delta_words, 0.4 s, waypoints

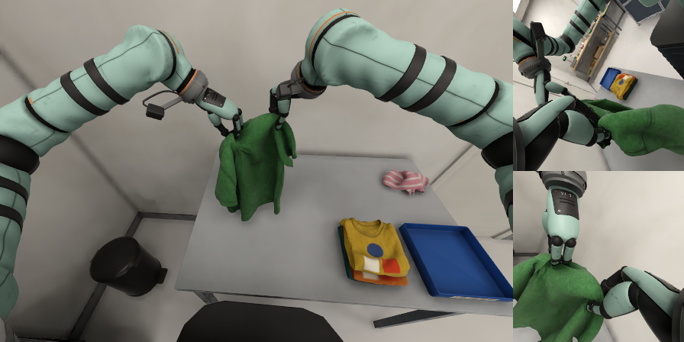R 47 249 385, -9 100 0, -40 -4 92, 0, tips 14 32 105, 19 43 105, 3 41 106. L -60 272 370, 9 97 22, -99 5 16, 0, tips 15 -34 105, 16 -47 105, 3 -37 104. Base. Camera 671, 0 73 68, 100 0 0

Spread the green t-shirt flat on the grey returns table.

R left 3 up 29 cw 3 tipright 4 open 1t501519493i498487494m500494496 L right 11 down 19 away 2 tipnear 4 ccw 10 tipright 9t499482493i500511496m501504498
